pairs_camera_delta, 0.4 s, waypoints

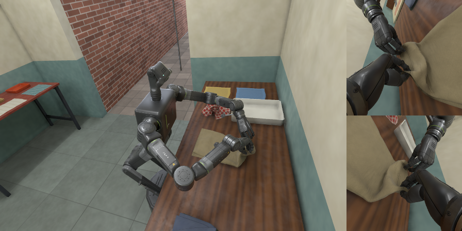R 431 217 1117, 53 73 42, 40 -66 64, 1, tips 13 40 124, 22 56 126, 4 57 126, -13 49 121, -27 52 109. L 474 148 1204, 51 79 35, 21 -51 84, 0, tips 17 -45 122, 30 -55 125, 3 -54 125, -12 -49 122, -27 -51 109. Base. Camera 986, -13 -80 -58

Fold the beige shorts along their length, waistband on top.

R: position x=-4 y=-2 z=+1 rotation rx=+0.1 ry=+0.0 rz=+0.0 grip=-1 thumb thumb_x=+4 thumb_y=+15 thumb_z=-5 index index_x=-2 index_y=-11 index_z=-4 middle middle_x=+0 middle_y=-6 middle_z=-2 ring ring_x=+0 ring_y=+0 ring_z=+0 little little_x=+0 little_y=+1 little_z=+0 | L: position x=-4 y=-2 z=+1 rotation rx=+0.1 ry=-0.1 rz=+0.3 thumb thumb_x=+2 thumb_y=-27 thumb_z=-15 index index_x=-10 index_y=+17 index_z=-8 middle middle_x=+1 middle_y=+9 middle_z=-4 ring ring_x=+0 ring_y=+0 ring_z=+0 little little_x=+0 little_y=+0 little_z=+0 | base forward=-69 left=+1 turn_left=+0.0
